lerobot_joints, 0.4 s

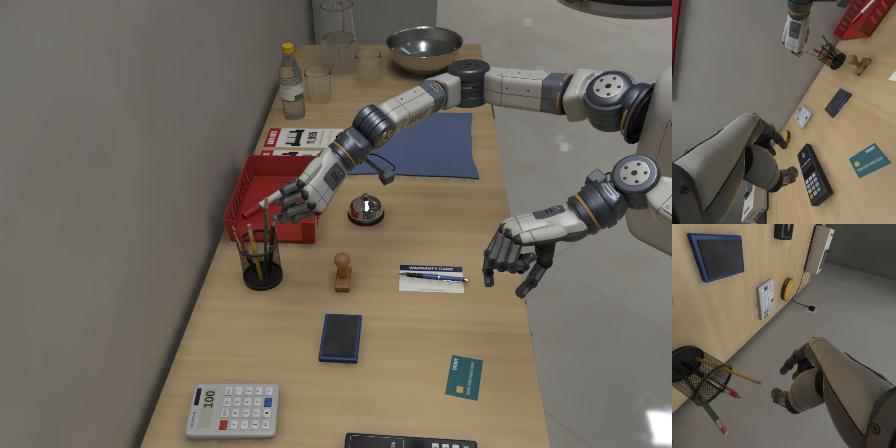R joints 59 77 -55 86 60 -33 -54, 574 -482 212, 60 -66 -45, 68 71 -14, 12, tips 15 27 125, 15 66 125, 6 44 74, -10 40 66, -22 39 59. L joints 94 21 -84 116 44 -73 44, 453 -77 241, 47 5 -88, -59 77 -26, 19, tips 15 -23 125, 15 -70 126, 6 -44 74, -10 -40 66, -21 -39 60. Torso joints 646. Camera 1027 299 888, -46 -63 -63, -78 63 -5
{"right_j1.pos": 58.6, "right_j2.pos": 76.8, "right_j3.pos": -55.3, "right_j4.pos": 86.3, "right_j5.pos": 60.1, "right_j6.pos": -32.6, "right_j7.pos": -54.2, "right_grip.pos": 13, "right_thumb_x.pos": 15.1, "right_thumb_y.pos": 27.4, "right_thumb_z.pos": 124.5, "right_index_x.pos": 15.2, "right_index_y.pos": 66.0, "right_index_z.pos": 125.5, "right_middle_x.pos": 6.3, "right_middle_y.pos": 43.7, "right_middle_z.pos": 74.1, "right_ring_x.pos": -10.1, "right_ring_y.pos": 40.0, "right_ring_z.pos": 65.7, "right_little_x.pos": -21.7, "right_little_y.pos": 39.1, "right_little_z.pos": 59.1, "left_j1.pos": 94.0, "left_j2.pos": 20.8, "left_j3.pos": -83.8, "left_j4.pos": 116.3, "left_j5.pos": 43.7, "left_j6.pos": -73.0, "left_j7.pos": 44.3, "left_grip.pos": 19, "left_thumb_x.pos": 14.8, "left_thumb_y.pos": -23.2, "left_thumb_z.pos": 124.6, "left_index_x.pos": 15.3, "left_index_y.pos": -69.7, "left_index_z.pos": 125.8, "left_middle_x.pos": 6.4, "left_middle_y.pos": -43.7, "left_middle_z.pos": 73.9, "left_ring_x.pos": -9.7, "left_ring_y.pos": -40.2, "left_ring_z.pos": 66.0, "left_little_x.pos": -21.5, "left_little_y.pos": -38.7, "left_little_z.pos": 59.7, "t1.pos": 646.1}

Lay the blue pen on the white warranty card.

{"right_j1.pos": 54.7, "right_j2.pos": 91.4, "right_j3.pos": -54.0, "right_j4.pos": 111.1, "right_j5.pos": 49.3, "right_j6.pos": -37.2, "right_j7.pos": -31.8, "right_grip.pos": 13, "right_thumb_x.pos": 15.2, "right_thumb_y.pos": 27.2, "right_thumb_z.pos": 124.7, "right_index_x.pos": 14.5, "right_index_y.pos": 66.4, "right_index_z.pos": 125.2, "right_middle_x.pos": 6.3, "right_middle_y.pos": 43.9, "right_middle_z.pos": 74.7, "right_ring_x.pos": -10.1, "right_ring_y.pos": 40.1, "right_ring_z.pos": 65.8, "right_little_x.pos": -21.5, "right_little_y.pos": 39.1, "right_little_z.pos": 59.1, "left_j1.pos": 94.0, "left_j2.pos": 20.7, "left_j3.pos": -83.8, "left_j4.pos": 116.3, "left_j5.pos": 43.7, "left_j6.pos": -73.0, "left_j7.pos": 44.4, "left_grip.pos": 20, "left_thumb_x.pos": 15.0, "left_thumb_y.pos": -23.7, "left_thumb_z.pos": 124.6, "left_index_x.pos": 15.2, "left_index_y.pos": -69.9, "left_index_z.pos": 125.8, "left_middle_x.pos": 6.4, "left_middle_y.pos": -43.7, "left_middle_z.pos": 74.0, "left_ring_x.pos": -9.7, "left_ring_y.pos": -40.1, "left_ring_z.pos": 66.0, "left_little_x.pos": -21.0, "left_little_y.pos": -38.8, "left_little_z.pos": 59.1, "t1.pos": 646.1}
